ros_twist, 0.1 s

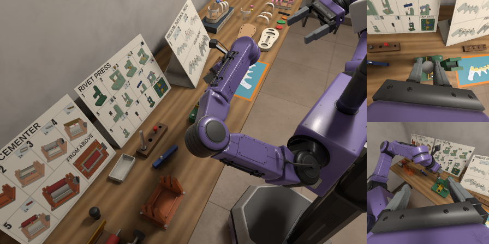R 290 -88 1206, 48 74 -46, 86 -51 6, 94. L 498 88 1005, 59 -1 -81, -2 -100 0, 29. Base. Camera 51 756 1649, 43 -50 -75, -75 -66 0

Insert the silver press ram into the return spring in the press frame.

right_twist: {linear: {x: 0.000, y: 0.000, z: 0.000}, angular: {x: 0.00, y: 0.00, z: 0.00}}
right_gripper: {position: 0.094}
left_twist: {linear: {x: 0.003, y: -0.007, z: -0.112}, angular: {x: 0.00, y: 0.00, z: 0.00}}
left_gripper: {position: 0.018}
cmd_vel: {linear: {x: 0.000, y: 0.000}, angular: {z: 0.00}}
